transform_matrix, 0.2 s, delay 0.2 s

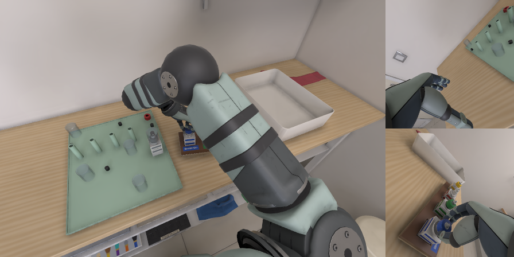R 492 -267 107, 0 -1 -100, -53 -85 1, 21, tips 12 21 104, 20 55 105, 4 55 105, -9 36 47. L 457 327 204, 0 0 -100, -100 0 0, 81, tips 13 10 103, 18 -89 104, 3 -89 105, -11 -90 102. Base. Head -33 48. Camera 120 -42 598, 56 -36 -75, -54 -84 0
right matrix: 0.845 -0.535 -0.004 0.492 -0.535 -0.845 -0.008 -0.267 0.001 0.009 -1.000 0.107; gripper: 0.021; thumb: 0.012 0.021 0.104; index: 0.020 0.055 0.105; middle: 0.004 0.055 0.105; ring: -0.009 0.036 0.047
left matrix: 0.000 -1.000 -0.001 0.457 -1.000 0.000 0.000 0.327 0.000 0.001 -1.000 0.204; gripper: 0.081; thumb: 0.013 0.010 0.103; index: 0.018 -0.089 0.104; middle: 0.003 -0.089 0.105; ring: -0.011 -0.090 0.102
base: 0.000 0.000 0.000
head: -0.574 0.845

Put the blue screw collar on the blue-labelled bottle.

right matrix: 0.411 -0.911 -0.005 0.494 -0.911 -0.411 0.004 -0.264 -0.006 0.003 -1.000 0.105; gripper: 0.006; thumb: 0.015 0.041 0.098; index: 0.018 0.045 0.103; middle: 0.004 0.045 0.101
left matrix: 0.000 -1.000 -0.002 0.457 -1.000 0.000 -0.001 0.327 0.001 0.002 -1.000 0.203
